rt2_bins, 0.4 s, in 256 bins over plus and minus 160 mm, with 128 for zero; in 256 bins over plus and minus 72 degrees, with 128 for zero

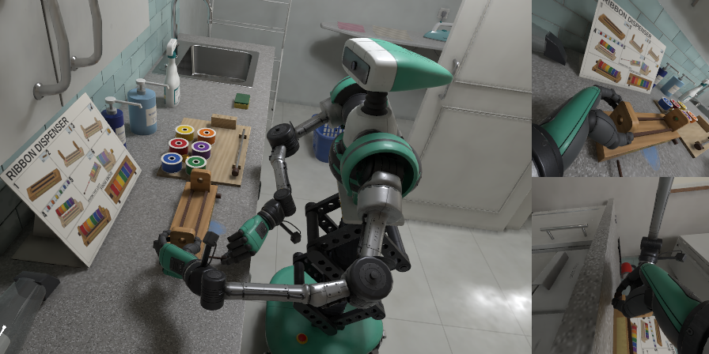R 408 355 930, 76 21 -61, 0 95 32, 3, tips 15 35 124, 16 60 125, 7 45 63, -10 43 56, -22 42 50. L 523 363 990, 1 -93 -38, -100 0 -1, 54, tips 16 -12 124, 24 -82 125, 6 -82 125, -10 -43 56, -22 -41 51. Base. Camera 366 1059 1725, -3 -81 -59, -99 -5 13

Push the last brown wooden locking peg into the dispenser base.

0 134 128 128 128 128 129 255 128 128 128 128 128 128 128 128 128 128 128 128 128 128 128 128 128 128 128 128 128 150 128 128 128 128 128 128 128 128 128 128 128 128 128 128 128 128 128 128
